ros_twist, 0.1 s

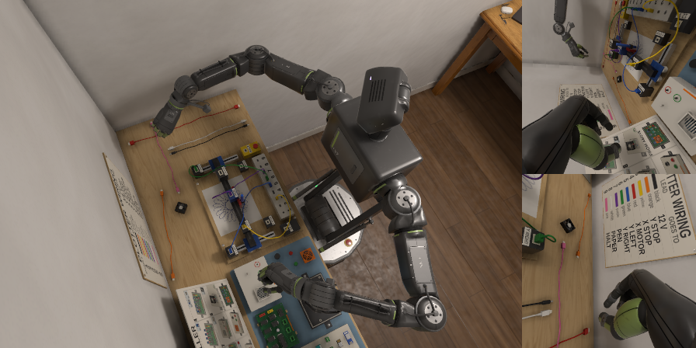R 623 -432 187, 36 -32 -87, 67 74 0, 1, tips 15 36 123, 16 59 125, 6 43 74, -10 40 66, -22 39 59. L 518 248 245, 67 0 -74, 0 100 0, 11, tips 15 -28 124, 15 -66 126, 6 -43 74, -10 -40 66, -21 -39 59. Base. Camera 608 332 1424, -19 -33 -92, -91 42 3

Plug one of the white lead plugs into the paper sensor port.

right_twist: {linear: {x: -0.014, y: 0.002, z: -0.032}, angular: {x: 0.35, y: 0.26, z: -0.93}}
right_gripper: {position: 0.007}
right_thumb: {thumb_x: 0.000, thumb_y: 0.000, thumb_z: 0.000}
right_index: {index_x: 0.000, index_y: 0.000, index_z: 0.000}
right_middle: {middle_x: 0.000, middle_y: 0.000, middle_z: 0.000}
right_ring: {ring_x: 0.000, ring_y: 0.000, ring_z: 0.000}
right_little: {little_x: 0.000, little_y: 0.000, little_z: 0.000}
left_twist: {linear: {x: 0.000, y: 0.000, z: 0.000}, angular: {x: 0.00, y: 0.00, z: 0.00}}
left_gripper: {position: 0.012}
left_thumb: {thumb_x: 0.000, thumb_y: 0.000, thumb_z: 0.000}
left_index: {index_x: 0.000, index_y: 0.000, index_z: 0.000}
left_middle: {middle_x: 0.000, middle_y: 0.000, middle_z: 0.000}
left_ring: {ring_x: 0.000, ring_y: 0.000, ring_z: 0.000}
left_little: {little_x: 0.000, little_y: 0.000, little_z: 0.000}
cmd_vel: {linear: {x: 0.000, y: 0.000}, angular: {z: 0.00}}
